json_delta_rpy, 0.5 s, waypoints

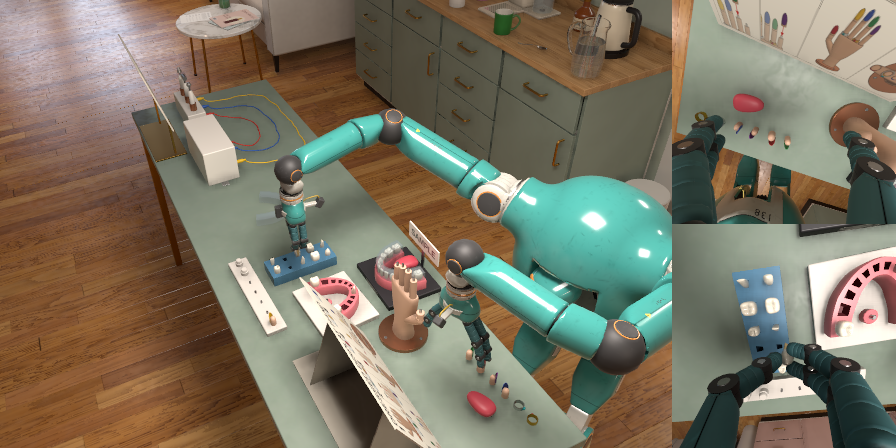R 416 -616 944, 0 -1 -100, 40 92 -1, 3, tips 0 -10 146, 12 11 146, -12 10 146. L 431 -86 990, 0 0 -100, 0 -100 0, 126, tips 0 75 145, 12 -74 147, -12 -74 147. Base. Camera 1205 396 2039, -53 -57 -63, -71 70 -4

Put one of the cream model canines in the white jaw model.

{"right": {"position": {"x": -7.3, "y": 107.3, "z": -0.1}, "rotation": {"roll": 0.8, "pitch": -0.5, "yaw": -56.6}, "grip": 0.00, "thumb": {"thumb_x": 0.0, "thumb_y": 4.2, "thumb_z": -1.7}, "index": {"index_x": 0.0, "index_y": -3.3, "index_z": 0.1}, "middle": {"middle_x": 0.0, "middle_y": -1.1, "middle_z": -0.5}}, "left": {"position": {"x": 0.1, "y": 0.0, "z": -0.1}}}
